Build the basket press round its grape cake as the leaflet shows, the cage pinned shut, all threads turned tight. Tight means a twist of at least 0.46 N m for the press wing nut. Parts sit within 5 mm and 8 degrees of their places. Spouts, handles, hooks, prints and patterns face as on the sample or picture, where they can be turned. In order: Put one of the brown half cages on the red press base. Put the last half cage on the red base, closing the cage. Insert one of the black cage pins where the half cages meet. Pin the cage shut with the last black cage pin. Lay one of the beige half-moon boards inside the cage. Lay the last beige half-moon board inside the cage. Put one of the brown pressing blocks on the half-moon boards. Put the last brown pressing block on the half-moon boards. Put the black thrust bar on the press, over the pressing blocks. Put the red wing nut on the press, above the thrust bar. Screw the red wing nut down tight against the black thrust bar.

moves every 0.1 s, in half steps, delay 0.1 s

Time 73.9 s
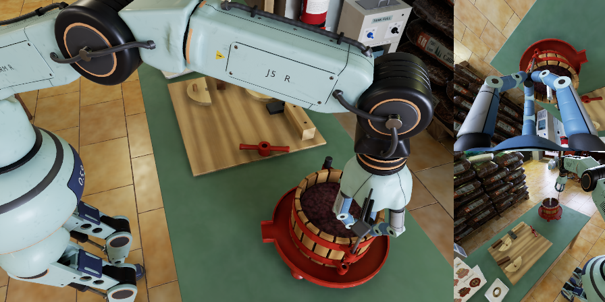C548 R552621316514599494450513586011t500487646i511506646m487507646e461551348

R500504500
hold
hold
R500514500
R500528500
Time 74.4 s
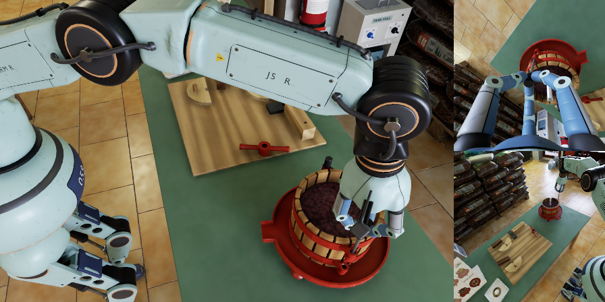C548 R552622316514599494450513586011t500487646i511506646m487507646e461551348

R501540502
R501546502
R500552500
R500550500
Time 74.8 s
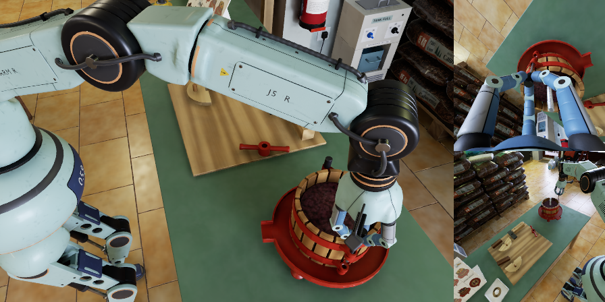C548 R552631316514599494450512586011t500487646i511506646m487507646e462554348

R500544500
R500534500
R500526500
R500520500
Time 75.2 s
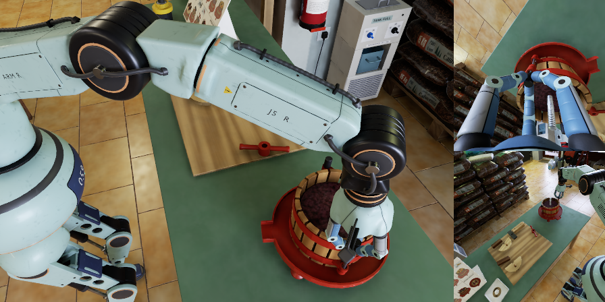C548 R552640316514599494450512586011t500487646i511506646m487507646e463557348

R500510500
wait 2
Rt500504498i495497498m506497497
Rt500499500i499500500m501500500
Rt500498500i502501500m498501500
Rt500496500i504502500m496502500
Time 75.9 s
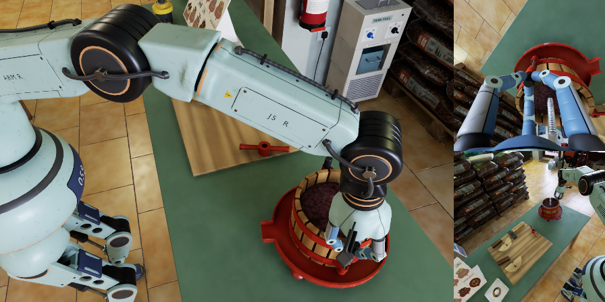C548 R552641316514599494450513586013t500486646i511506647m487507646e463558348

Rt500496500i504503500m496503500
Ri503502500
Rm495503501
Rm495504502
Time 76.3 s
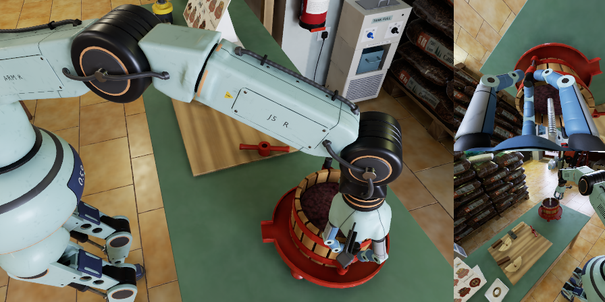C548 R552642316514599494450512586019t500481647i515509647m485508645e463558348

R501492502m495504502
R501476502m495504502
R500448503i501501500m498502501
R498418504t500499500m501499500
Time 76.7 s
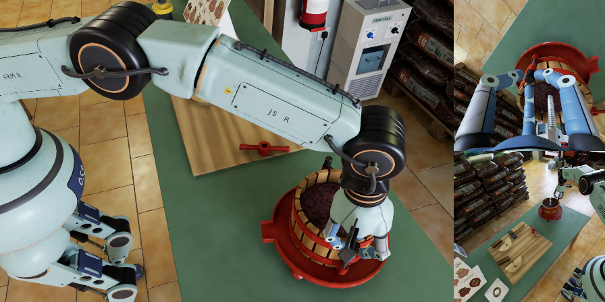C548 R552638316514599494450512586024t500481647i516509647m481511647e463557348

R493416530500498500500m502499500
R484448576501492502500
R480480611500490503500
R478500625500490503500
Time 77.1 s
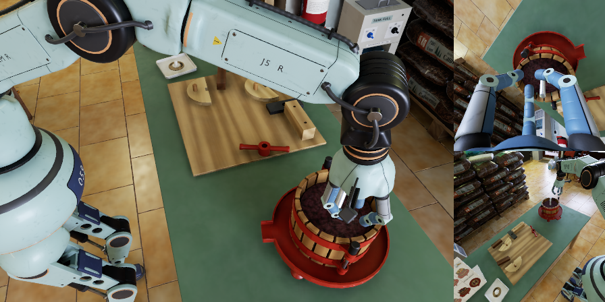C548 R550624327514599495447512584024t500480647i517510647m482510647e460546353

R477510624500488503500
R477516621502488503500
R477518624502488503500
R477518624501488502500
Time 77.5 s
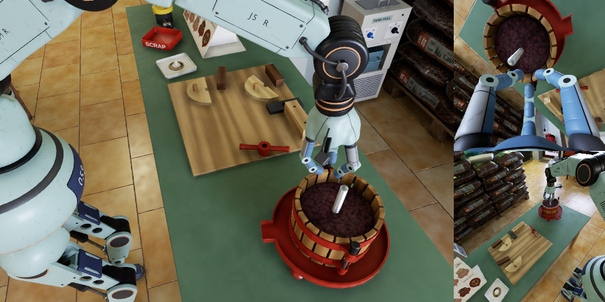C548 R545627354513599496440511579024t500480647i517510647m482510647e456535366

R477520621501490502500
R477520621501490502500
R477520621501488502500
R477518621501488502500
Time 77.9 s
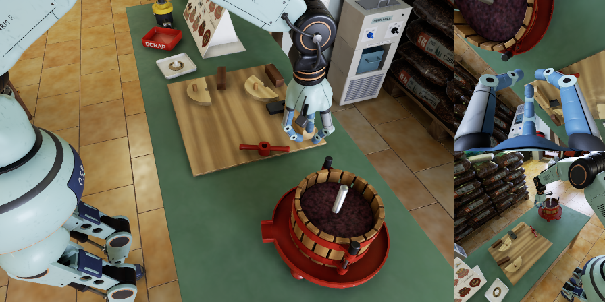C548 R540631381512599497433511574024t500480647i517510647m482510647e454531378

R479518623502490503500
R477520621502490503500
R477520621501488502500
R477520624501488502500
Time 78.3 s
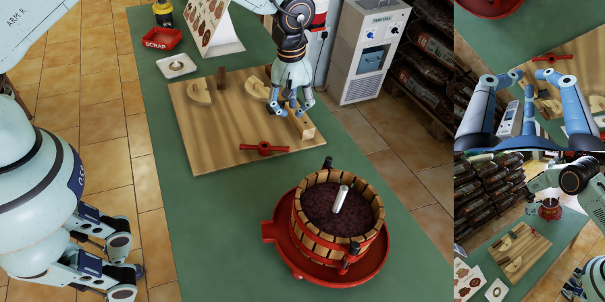C548 R535635407511599498427509568024t500480647i517510647m482510647e453532390

R477518621501488502500
R477520621503488500500
R477520624503490500500
R477520621501490502500
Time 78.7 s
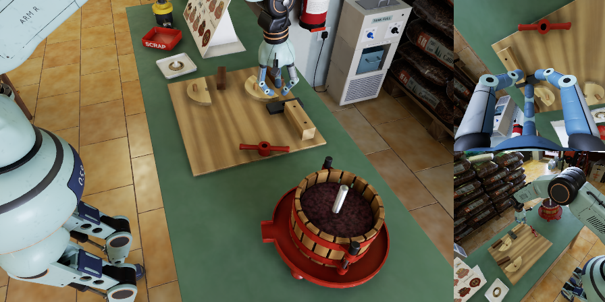C548 R531639434510599499422508562024t500480647i517510647m482510647e453537403

R477520621501488502500
R479522620503488500500
R478530618503490500500
R478538615501490502500
